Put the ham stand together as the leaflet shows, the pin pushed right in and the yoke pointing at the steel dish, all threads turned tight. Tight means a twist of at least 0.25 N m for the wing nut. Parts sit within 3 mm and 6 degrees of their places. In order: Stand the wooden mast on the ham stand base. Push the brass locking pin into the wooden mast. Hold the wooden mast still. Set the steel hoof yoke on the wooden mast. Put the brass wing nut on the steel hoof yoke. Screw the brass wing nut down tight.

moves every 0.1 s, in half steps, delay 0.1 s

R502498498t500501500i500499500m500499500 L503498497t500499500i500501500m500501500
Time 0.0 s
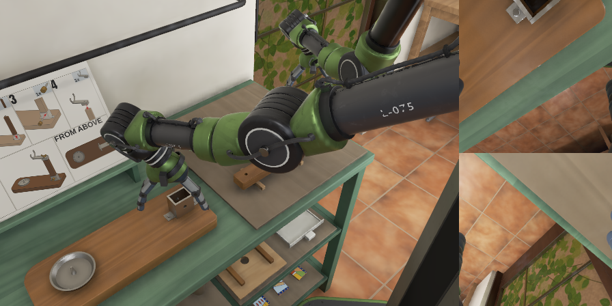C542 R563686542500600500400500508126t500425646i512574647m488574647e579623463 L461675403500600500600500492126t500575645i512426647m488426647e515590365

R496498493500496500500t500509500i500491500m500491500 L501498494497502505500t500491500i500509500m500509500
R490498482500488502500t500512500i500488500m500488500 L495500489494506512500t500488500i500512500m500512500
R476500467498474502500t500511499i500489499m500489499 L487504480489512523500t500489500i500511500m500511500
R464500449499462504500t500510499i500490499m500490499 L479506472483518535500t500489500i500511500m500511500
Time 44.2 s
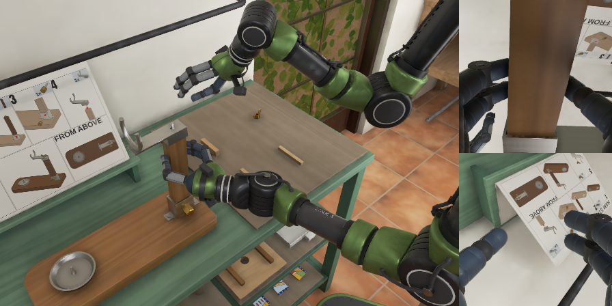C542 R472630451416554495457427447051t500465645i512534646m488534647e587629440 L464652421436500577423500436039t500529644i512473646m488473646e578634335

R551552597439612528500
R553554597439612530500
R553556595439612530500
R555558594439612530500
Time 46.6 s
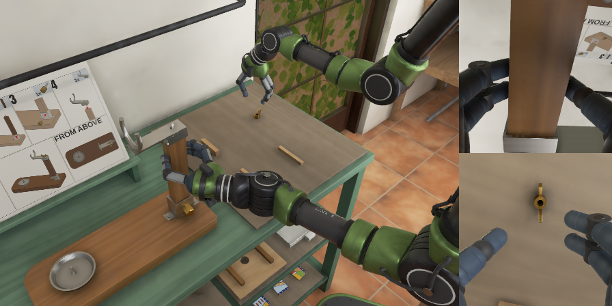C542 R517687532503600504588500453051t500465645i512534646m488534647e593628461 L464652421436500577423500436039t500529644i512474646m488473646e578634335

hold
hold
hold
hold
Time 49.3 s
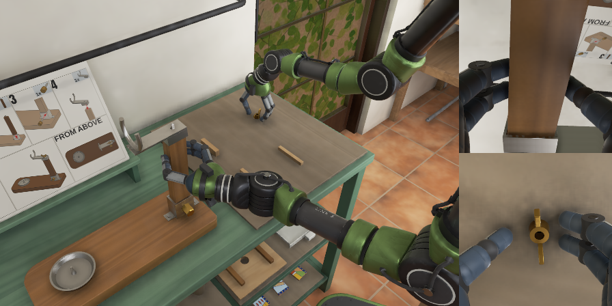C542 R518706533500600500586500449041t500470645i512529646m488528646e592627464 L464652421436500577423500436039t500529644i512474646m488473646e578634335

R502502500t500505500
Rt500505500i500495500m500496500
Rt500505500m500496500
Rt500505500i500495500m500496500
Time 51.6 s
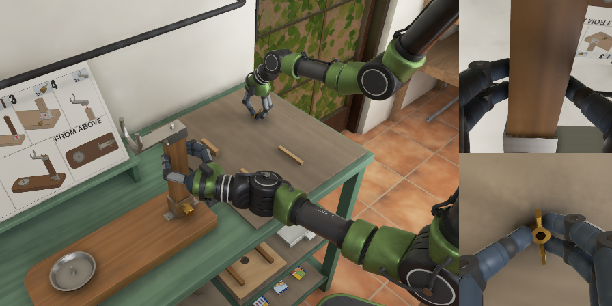C542 R518706533500600500586500449007t500489644i512514646m488513646e592627464 L464652421436500577423500436039t500529644i512474646m488473646e578634335

R495432489500494500500
R485416473498486498500
R475404452496478499500
R462394431495470497500
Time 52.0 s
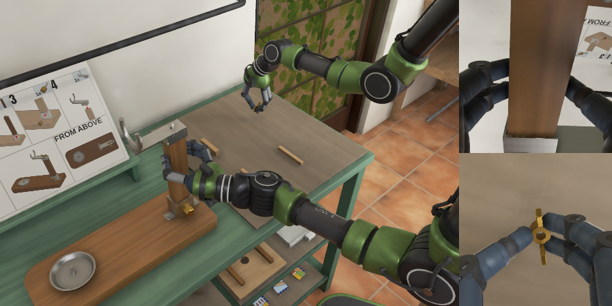C542 R517695530500600500588500453007t500489644i512514646m488513646e593628462 L464652421436500577423500436039t500529644i512474646m488473646e578634335

R453392412495464497500
R446394400495460497500
R444398392495458497500
R443400388496456499500
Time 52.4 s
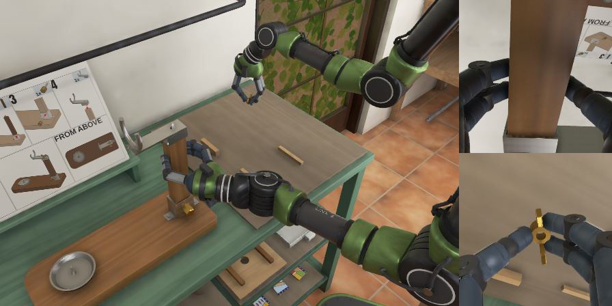C542 R509678517502600498596498471007t500489644i512514646m488513646e592629459 L464652421436500577423500436039t500529644i512474646m488473646e578634335

R443402386496456499500
R443404384496454499500
R442406382496454499500
R442406380496454501500
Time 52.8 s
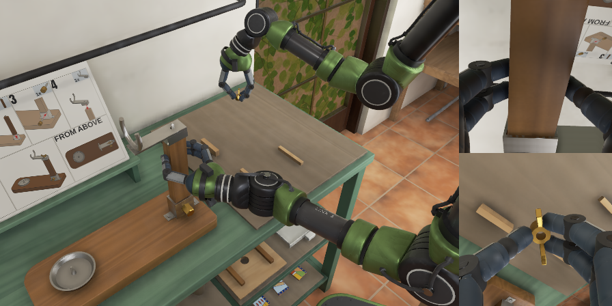C542 R499663499503600498600497495007t500489644i512514646m488513646e588628456 L464652421436500577423500436039t500529644i512474646m488473646e578634335

R444408380496454501500
R446408379498454502500
R447408379498454502500
R447410377498452502500
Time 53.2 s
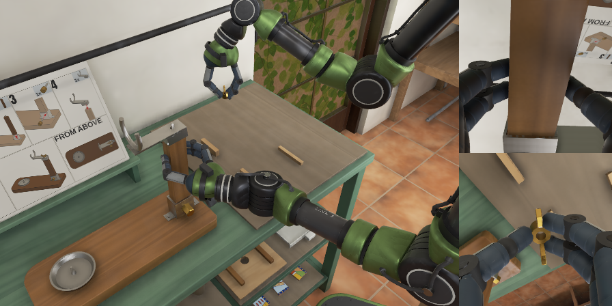C542 R490649479503600497598497520007t500489644i512514646m488513646e581626454 L464652421436500577423500436039t500529644i512474646m488473646e578634335

R449412376498452502500
R449412376498452502500
R450414374499452504500t500510496i500490496
R450418372499452504500
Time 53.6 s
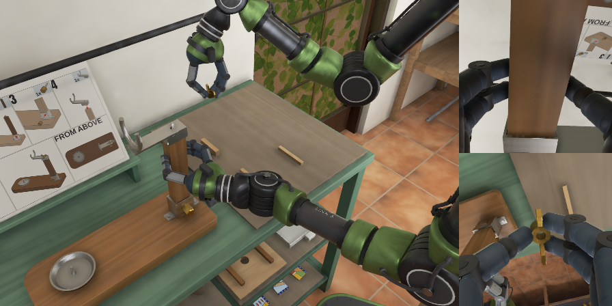C542 R482637462503600498591498542007t500489644i512514646m488513646e571621451 L464652421436500577423500436039t500529644i512474646m488473646e578634335

R452422371501452504500
R453434377501454504500
R457448385501458504500
R465466401500464502500
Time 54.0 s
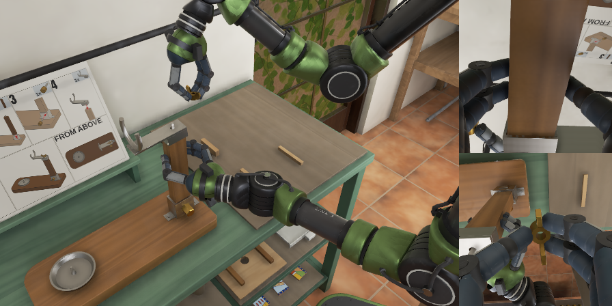C542 R473623439501600500574500567007t500489644i512514646m488513646e559615445 L464652421436500577423500436039t500529644i512474646m488473646e578634335

R471482416500470502500
R480494439500478500500
R486502458500484500500
hold
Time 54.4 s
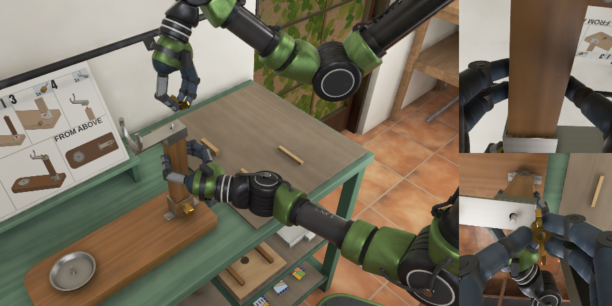C542 R468621426501600500563499578007t500489644i512514646m488513646e553609439 L464652421436500577423500436039t500529644i512474646m488473646e578634334

R500500492
hold
R504498501498500502500
hold
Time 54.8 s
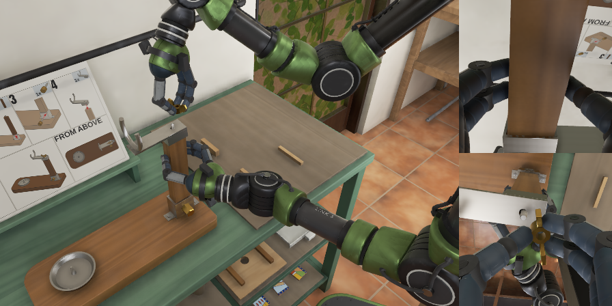C542 R467621424501600500560499580007t500489644i512514646m488513646e552609438 L464652421436500577423500436039t500529644i512474646m488473646e578634334

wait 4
R505498503
hold
hold
R502498502
R500498498500500498500
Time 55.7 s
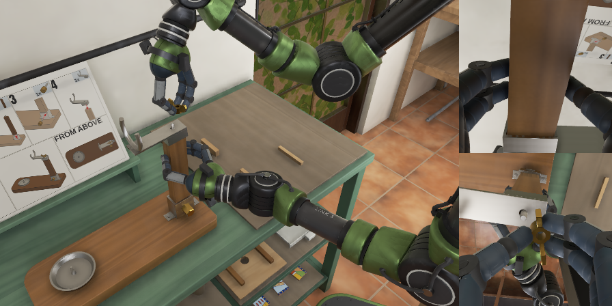C542 R467621424500600500560500580007t500489644i512514646m488513646e552609438 L464652421436500577423500436039t500529644i512474646m488473646e578634334

R497500495
R494500493502500498500
R494502493
R494504493
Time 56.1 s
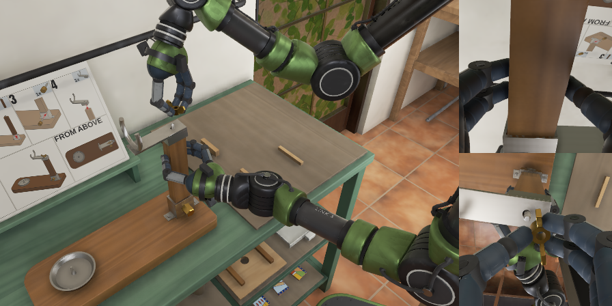C542 R466621423501600500560499580007t500489644i512514646m488513646e552608438 L464652421436500577423500436039t500529644i512474646m488473646e578634334

R494506493
R495508495500500500500
R497508495
R497510497
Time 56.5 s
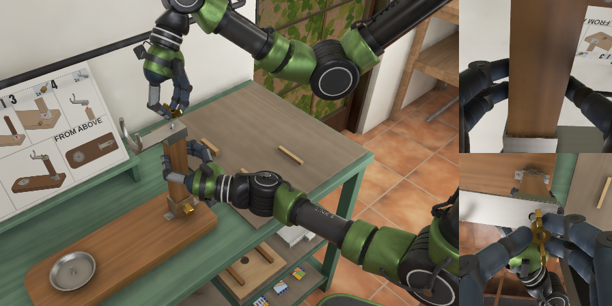C542 R464623422502600501560499580007t500489644i512514646m488513646e551607437 L464652421436500577423500436039t500529644i512474646m488473646e578634334

R500510498
R502512500
R504512501500500500500
R504512501
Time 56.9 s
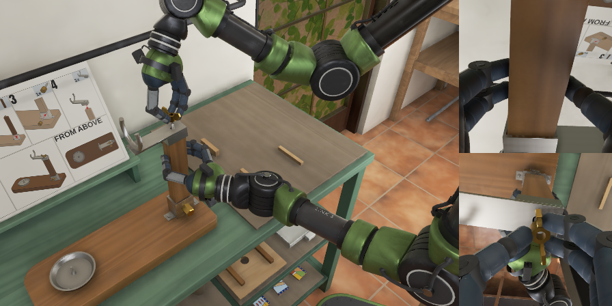C542 R463625421502600501561498580007t500489644i512514646m488513646e551607437 L464652421436500577423500436039t500529644i512474646m488473646e578634334

R504512501
R504512501
R504512501
R504512501
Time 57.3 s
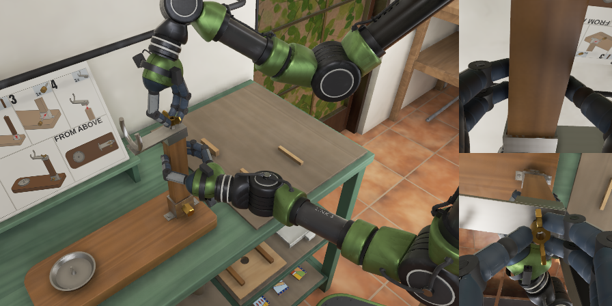C542 R463627421502600501561498580007t500489644i512514646m488513646e551608437 L464652421436500577423500436039t500529644i512474646m488473646e578634334

R505510503
R505506503
hold
hold
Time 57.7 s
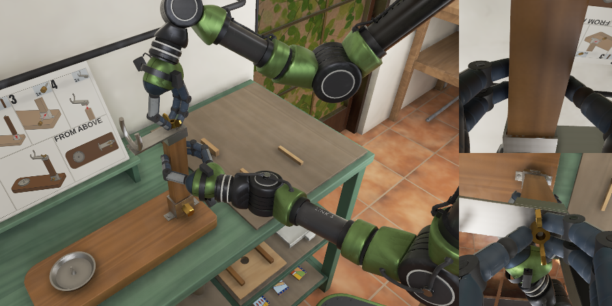C542 R463629421502600501560498580007t500489644i512513646m488513646e552609437 L464652421436500577423500436039t500529644i512474646m488473646e578634335

hold
R508496508t500505498i500496498m500495498
R513494511t500501500i500500501m500500501
R516492517498500502500t500499500i500502500m500502500
R519490518t500499499i500503500m500504500
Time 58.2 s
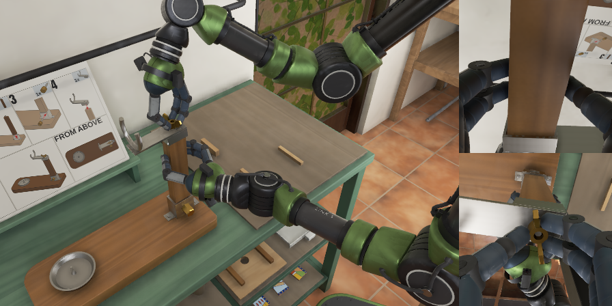C542 R464628422502600501560499580010t500486646i512513646m488513646e552609437 L464652421436500577423500436039t500529644i512474646m488473646e578634335

R518492516t500499499i500505500m500505500
R513494511t500495498i500509500m500509500
Rt500487498i500517501m500516501
Rt500486498i500513501
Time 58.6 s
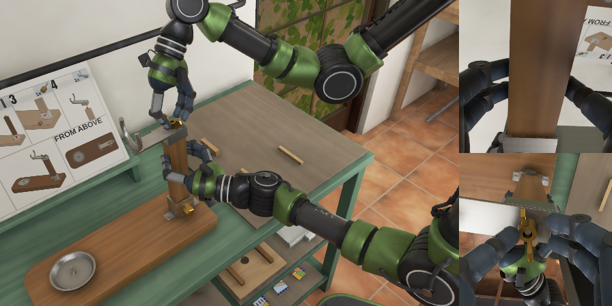C542 R465628423501600500560499580027t500476646i512520646m488520646e554610438 L464652421436500577423500436039t500529644i512474646m488473646e578634334

Rt500488499
Rt500497500i500504500
R498498511500500502500t500502501i500502500
R490498529
